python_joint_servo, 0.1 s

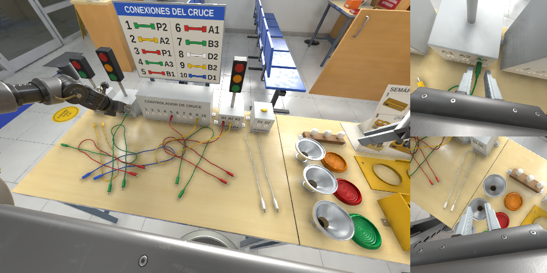R joints 144 71 -124 127 -69 19 -76, 442 -374 296, 30 30 -91, 71 -71 0, 26. L joints 96 60 -122 83 -31 -7 -68, 650 519 77, 57 -1 -82, -1 -100 0, 25. Torso joints 725. Base. Camera 126 12 615, 62 10 -78, 16 -99 0
right.servo_j([2.507, 1.236, -2.166, 2.217, -1.198, 0.324, -1.320])
right.gripper.move(0.026)
left.servo_j([1.668, 1.047, -2.129, 1.442, -0.543, -0.130, -1.182])
left.gripper.move(0.025)
torso.move(0.725)
base.move(0.000, 0.000, 0.000)

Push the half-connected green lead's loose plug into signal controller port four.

right.servo_j([2.508, 1.236, -2.165, 2.220, -1.198, 0.324, -1.317])
left.servo_j([1.759, 1.176, -2.113, 1.637, -0.661, -0.243, -1.107])
